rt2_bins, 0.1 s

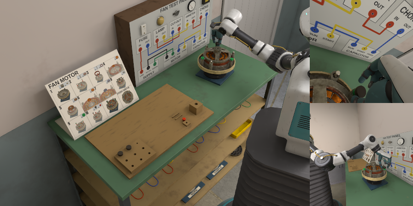R 503 -611 154, 1 1 -100, 73 -68 0, 16, tips 15 25 125, 15 68 125, 6 44 72, -10 40 66, -21 38 58. Base. Camera 93 905 1098, 36 -65 -67, -89 -45 -4

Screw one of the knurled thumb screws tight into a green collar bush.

0 128 128 128 127 127 160 214 128 128 128 128 128 128 128 128 128 128 128 128 128 129 129 128 128 128
